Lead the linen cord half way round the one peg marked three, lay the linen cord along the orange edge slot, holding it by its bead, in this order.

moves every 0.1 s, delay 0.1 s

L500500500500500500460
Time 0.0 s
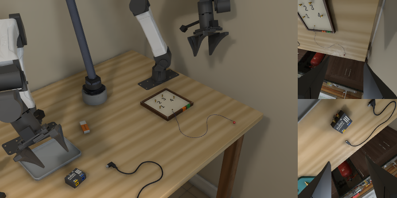C535 R433671415553580472582460541075 L550659547510585448588517545075

L503502493501500500460
L508506482501500499466
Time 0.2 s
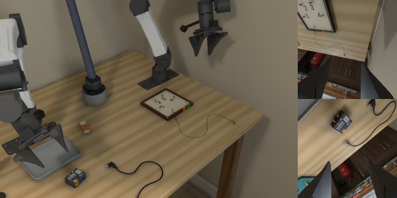C535 R433671415553580472582460541075 L550659547510585448588517545053

L513511470502501498500
L517516462503500498500
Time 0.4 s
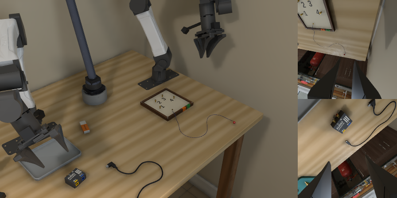C535 R433671415553580472582460541075 L552660544511585449588516544030

L520520456504500498500
L521523453504500498500
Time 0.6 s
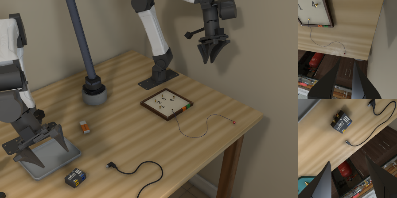C535 R433671415553580472582460541075 L555662537512586450589513544030

L520525453504500498500
L519526454505500498500
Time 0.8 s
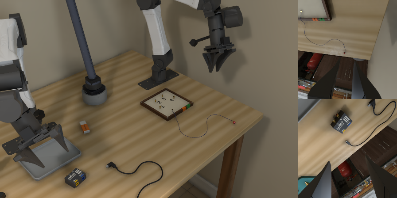C535 R433671415553580472582460541075 L560668526513587453589510544030

L518527455505500498500
L519527454504501497500
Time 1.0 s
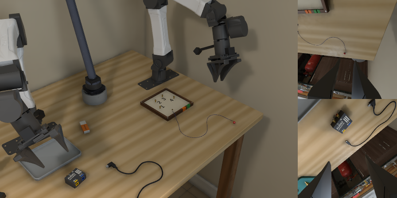C535 R433671415553580472582460541075 L564673517514589456589508544030

L519529457503501497500
L518530458504501497500
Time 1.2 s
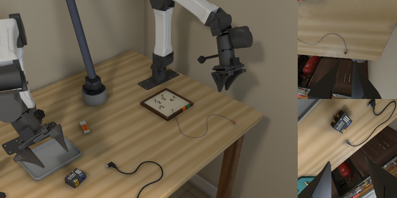C535 R433671415553580472582460541075 L566677511515589458590506544030

L515527465504500498500
L511522472503500498500
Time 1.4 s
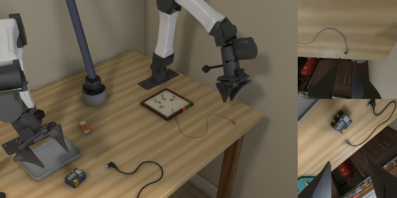C535 R433671415553580472582460541075 L570683503516590460590503543030

L508515482
L504507491
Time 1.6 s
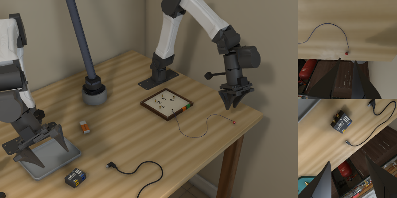C535 R433671415553580472582460541075 L573689496518591462590501543030

hold
hold
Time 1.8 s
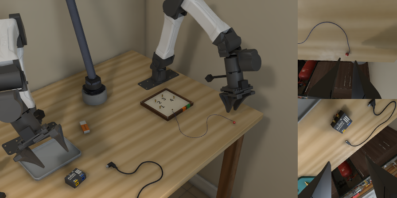C535 R433671415553580472582460541075 L573689495517591463590501543030

L502501496
L504507492
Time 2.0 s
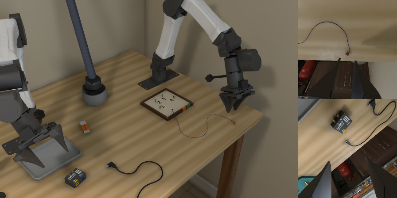C535 R433671415553580472582460541075 L573689495517591462590501543030

L506513487
L507519487
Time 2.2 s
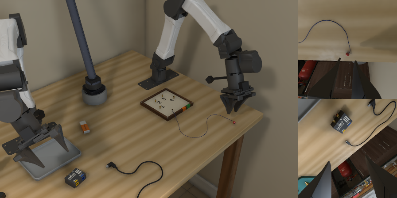C535 R433671415553580472582460541075 L573691494517591462590501543030

L506521488
L504519493
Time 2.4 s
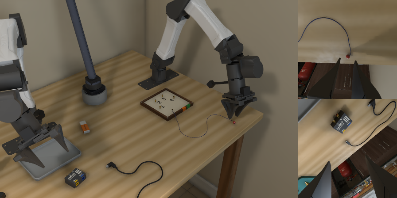C535 R433671415553580472582460541075 L575695491517591463590501543030

L502516497
L500511500
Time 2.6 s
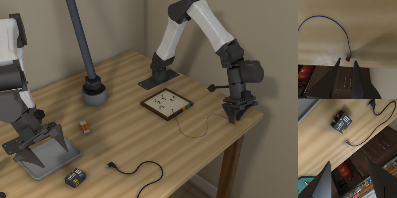C535 R433671415553580472582460541075 L576698490518591462590500543030

hold
hold
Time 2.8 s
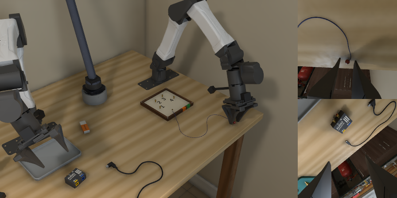C535 R433671415553580472582460541075 L575699490518591462590500543030

L499505501501500500496
hold
L499506501501499500496
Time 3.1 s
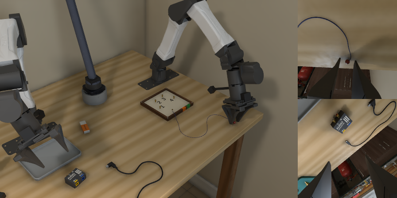C535 R433671415553580472582460541075 L576699490518591462590500543026

hold
L498505500500500501496
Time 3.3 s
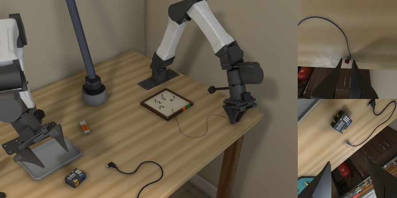C535 R433671415553580472582460541075 L576699490519591462590500544022

hold
L497506500501500501496
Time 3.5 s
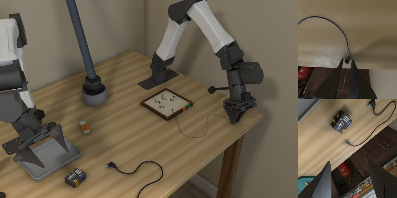C535 R433671415553580472582460541075 L576699490519590462590500544018

hold
L499505501501500500496
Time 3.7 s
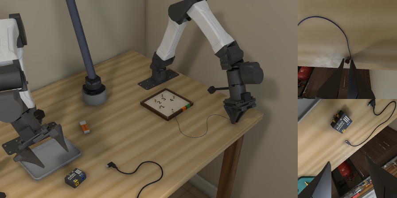C535 R433671415553580472582460541075 L576699490519590462590500544014

hold
L498505501500500501497
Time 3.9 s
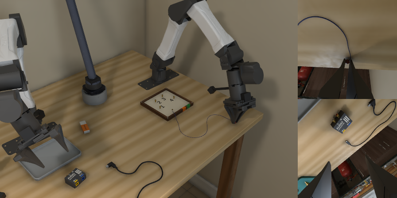C535 R433671415553580472582460541075 L576699490519591462590500544010

hold
hold
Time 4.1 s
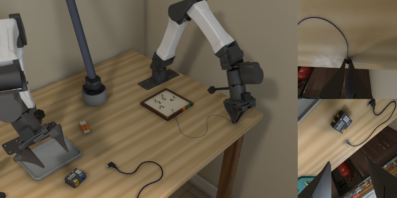C535 R433671415553580472582460541075 L576699490519590462590500544008

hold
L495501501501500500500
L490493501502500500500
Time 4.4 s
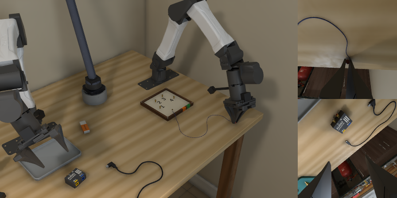C535 R433671415553580472582460541075 L576699490519590462590500544008

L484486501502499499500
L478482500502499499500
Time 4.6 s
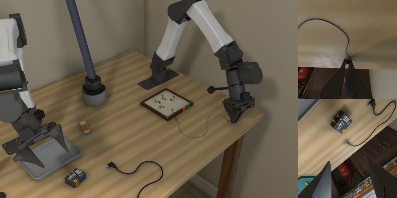C535 R433671415553580472582460541075 L575698490519591463590499544008

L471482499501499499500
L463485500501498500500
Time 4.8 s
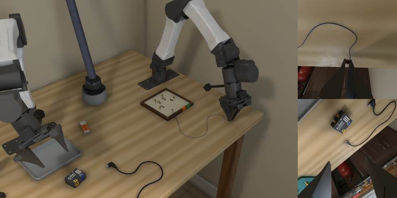C535 R433671415553580472582460541075 L570695490520591464590498544009

L454490503501498502500
L448495505501497503500
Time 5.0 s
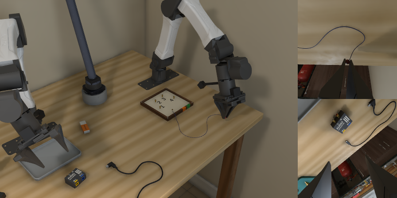C535 R433671415553580472582460541075 L564692490520591465589497545009

L446498508501497504500
L445499511501497505500
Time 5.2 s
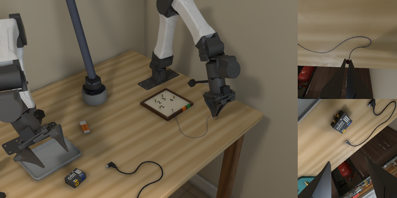C535 R433671415553580472582460541075 L557691490519592465589499546008

L446500516501497505500
L449501522501497504500
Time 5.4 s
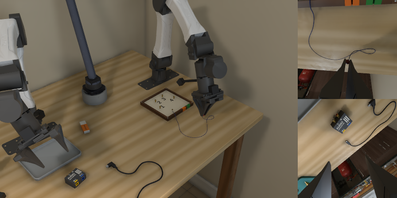C535 R433671415553580472582460541075 L543691492516592466588502548008

L456502528502497503500
L463502531502498503500
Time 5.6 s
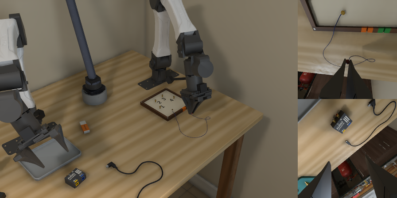C535 R433671415553580472582460541075 L533691495514593466587505549008

L471502530502498503500
L480502526502498502500
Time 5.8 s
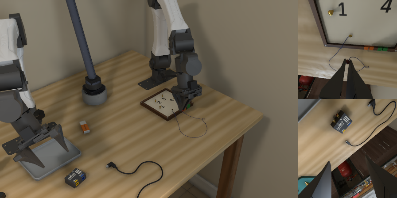C535 R433671415553580472582460541075 L525691501512594467586506550008

L488501518
L494501510
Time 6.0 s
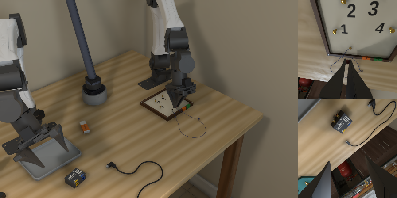C535 R433671415553580472582460541075 L522691505511594468586507551008

hold
hold
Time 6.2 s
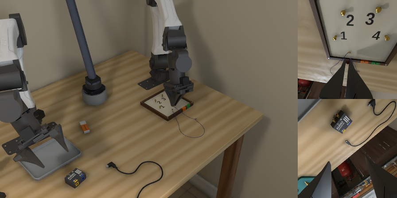C535 R433671415553580472582460541075 L520692507511594468585507552008

hold
L500500502
hold
L498500503
L494500510501499501500
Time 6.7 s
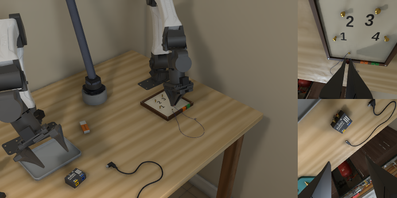C535 R433671415553580472582460541075 L520692508511594469585507552008

L487500520501498502500
L480501530502497503500
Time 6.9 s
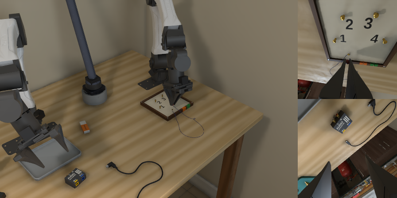C535 R433671415553580472582460541075 L518692510510594469585508552008

L474501537502496504500
L470502540503495504500
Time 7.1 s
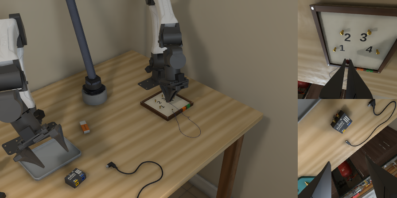C535 R433671415553580472582460541075 L514692516509595470584509554008

L468502540503495503500
L473503537503495502500
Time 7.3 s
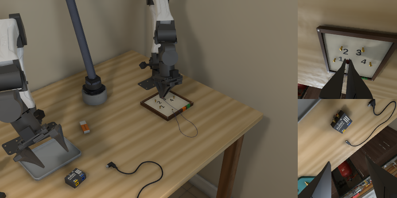C535 R433671415553580472582460541075 L508692523507596471582511557008

L481503535503495502500
L492503530503496501500
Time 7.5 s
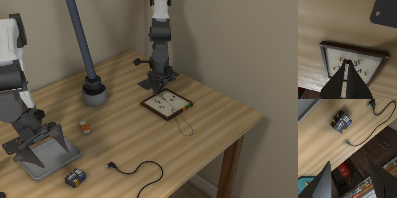C535 R433671415553580472582460541075 L503692530506596473580512559008

L502502524503497500500
L513501516502497499500
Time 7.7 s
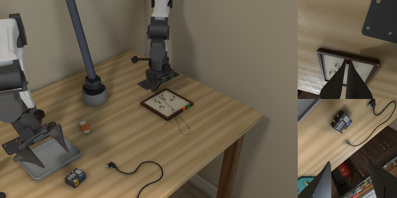C535 R433671415553580472582460541075 L501692535506597475578511562008

L521500508501496498500
L526499496500496498500
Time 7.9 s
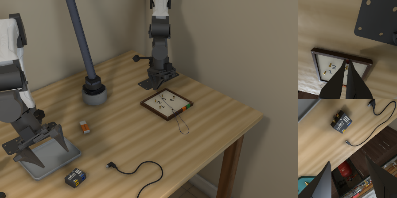C535 R433671415553580472582460541075 L504692538507597475577510563008

L527499487500497498500
L527497472498499498500
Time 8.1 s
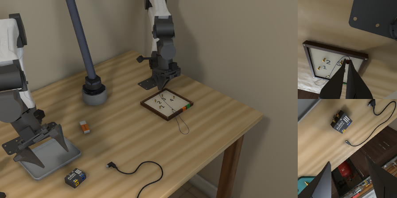C535 R433671415553580472582460541075 L510692537510597477575509566008

L527496459497500497500
L529498452496501497500
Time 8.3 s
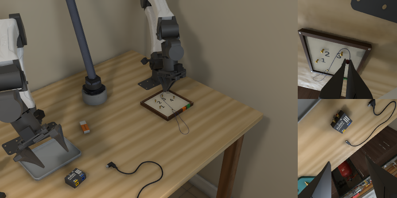C535 R433671415553580472582460541075 L515692531511596475575508566008

L531501452497502497500
L530502459498502497500
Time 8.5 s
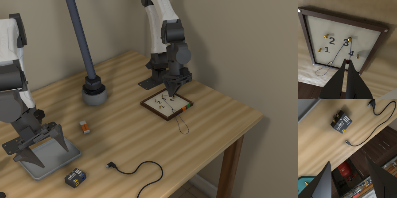C535 R433671415553580472582460541075 L521692521513595473575508565008

L527503464498502497500
L521506471498501498500
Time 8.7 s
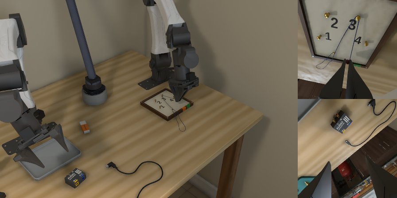C535 R433671415553580472582460541075 L526692514515595472576507564008

L518509475498501498500
L516510478
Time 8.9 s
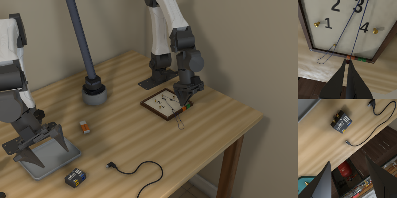C535 R433671415553580472582460541075 L530694509516594471576506564008

L517510480498501499500
L522507483498501498500
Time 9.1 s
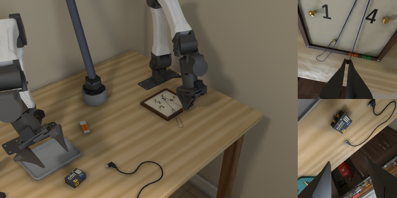C535 R433671415553580472582460541075 L532695506517594471577506564008

L527504486
L528501489499501498500
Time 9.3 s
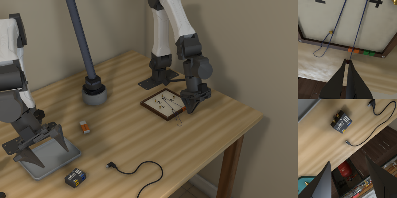C535 R433671415553580472582460541075 L537697502518594470577506563008

L525501492499501498500
L516500495
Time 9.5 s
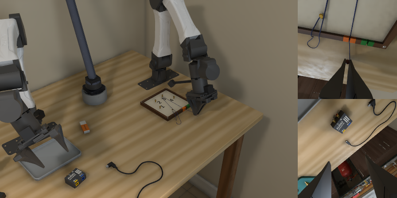C535 R433671415553580472582460541075 L543697501519593470578505563008

hold
hold
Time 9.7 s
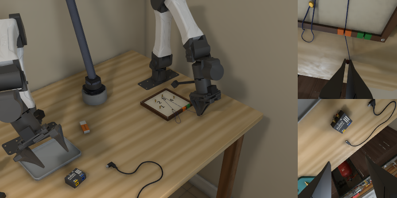C535 R433671415553580472582460541075 L545698500519593469578504563008

hold
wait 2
L508499490499500499500
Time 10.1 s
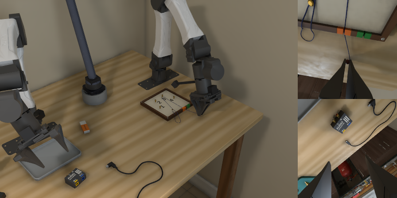C535 R433671415553580472582460541075 L545698500520593470578504563008

L515499482
L523499474498501498500
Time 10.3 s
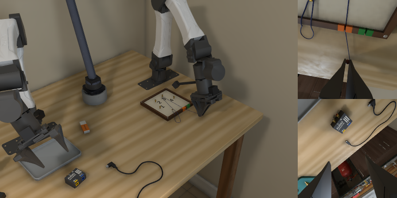C535 R433671415553580472582460541075 L546698499520593470578504563008

L528499469497501497500
L531499464
